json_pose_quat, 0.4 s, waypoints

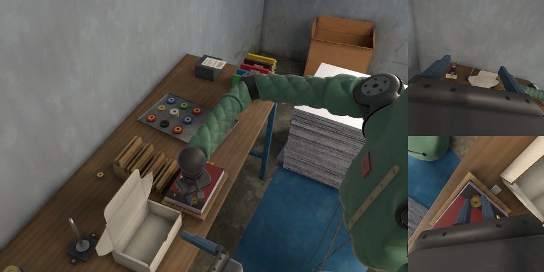R 633 -141 66, -1 0 -100, 83 55 -1, 23. L 629 324 506, 88 -48 -7, -47 -88 12, 110. Base. Camera 543 626 1116, 5 -72 -69, -100 -6 -1
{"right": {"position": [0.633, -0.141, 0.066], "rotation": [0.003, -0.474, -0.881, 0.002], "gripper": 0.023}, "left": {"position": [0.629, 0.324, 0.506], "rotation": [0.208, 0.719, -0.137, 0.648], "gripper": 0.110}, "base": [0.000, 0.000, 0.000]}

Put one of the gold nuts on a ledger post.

{"right": {"position": [0.632, -0.142, 0.064], "rotation": [0.002, -0.820, -0.572, 0.004], "gripper": 0.000}, "left": {"position": [0.630, 0.324, 0.506], "rotation": [0.208, 0.720, -0.137, 0.648]}, "base": [0.000, 0.000, -0.001]}
